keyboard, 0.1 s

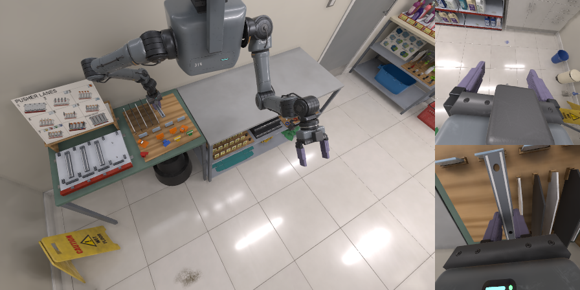R -393 1103 945, 0 100 0, -83 0 -56, 27. L 408 668 330, 27 62 -74, -94 0 -34, 94. Base. Camera 2075, 4 87 50, 100 -4 0

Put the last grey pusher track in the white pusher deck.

R> a16 s18 x27
